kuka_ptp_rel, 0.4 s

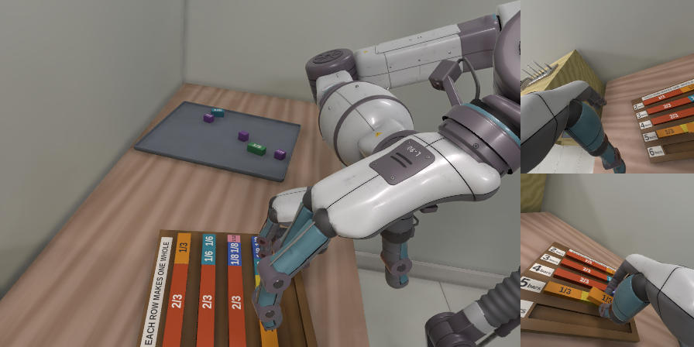R joints 86 27 -86 119 19 -107 100, 634 13 83, 14 -6 -99, 93 -33 15, 9, tips 22 38 153, 23 78 154, 9 55 80. L joints 83 57 -51 128 48 -96 66, 650 233 262, 0 0 -100, -98 -18 0, 119, tips 22 14 152, 30 -130 154, 6 -130 154. Torso joints 469. Base. Camera 799 489 543, -19 -84 -51, -98 15 13

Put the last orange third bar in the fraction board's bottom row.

R: PTP_REL {A1 0.28, A2 -4.54, A3 -4.38, A4 -1.34, A5 -4.35, A6 5.79, A7 -3.32}
R: GRIP(0.0)
R: SET_thumb({thumb_x 0.2, thumb_y -2.2, thumb_z 0.8})
L: PTP_REL {A1 -0.07, A2 -0.03, A3 -0.06, A4 -0.03, A5 -0.07, A6 0.03, A7 0.02}
